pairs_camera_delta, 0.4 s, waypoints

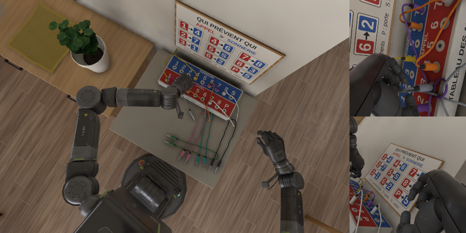R 359 77 852, -35 -62 71, -26 -66 -71, 10, tips 17 29 106, 18 65 108, 6 43 74, -10 41 66, -21 39 60. L 31 -166 978, -23 -31 92, -89 45 -7, 11, tips 17 -29 106, 18 -65 108, 6 -44 74, -10 -40 66, -22 -39 60. Base. Camera 1050, 0 -15 -99

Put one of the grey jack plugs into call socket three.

R: position x=+0 y=+0 z=+0 rotation rx=+0.0 ry=+0.1 rz=+0.0 grip=+1 thumb thumb_x=+0 thumb_y=+0 thumb_z=+0 index index_x=-1 index_y=+0 index_z=+0 middle middle_x=+0 middle_y=+0 middle_z=+0 ring ring_x=+0 ring_y=+0 ring_z=+0 little little_x=-1 little_y=+0 little_z=+0 | L: position x=+1 y=+4 z=+14 rotation rx=+0.1 ry=-0.1 rz=+0.0 grip=+1 thumb thumb_x=+0 thumb_y=+0 thumb_z=+0 index index_x=+0 index_y=+0 index_z=+0 middle middle_x=+0 middle_y=+1 middle_z=+0 ring ring_x=+0 ring_y=+0 ring_z=+0 little little_x=+0 little_y=+0 little_z=+0 | base forward=+0 left=+0 turn_left=+0.0
